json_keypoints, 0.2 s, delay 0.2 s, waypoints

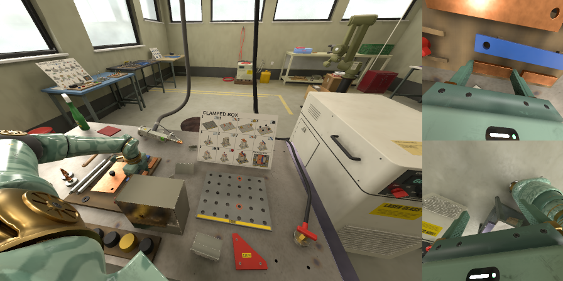R 266 -480 252, -1 0 -100, -91 42 1, 110. L 342 590 30, 0 0 -100, 92 39 0, 80. Base. Head 33 37. Camera 151 47 606, 67 44 -60, 55 -84 0
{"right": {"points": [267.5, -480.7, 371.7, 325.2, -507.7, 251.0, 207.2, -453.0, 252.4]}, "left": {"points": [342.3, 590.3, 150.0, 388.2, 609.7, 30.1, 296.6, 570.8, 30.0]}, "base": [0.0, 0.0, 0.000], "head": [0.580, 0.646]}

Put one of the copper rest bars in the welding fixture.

{"right": {"points": [268.4, -480.6, 371.7, 326.4, -507.5, 251.1, 208.4, -452.9, 252.3]}, "left": {"points": [350.3, 572.7, 183.5, 387.0, 588.9, 63.5, 312.9, 558.1, 63.5]}, "base": [-0.2, 0.3, -0.001]}
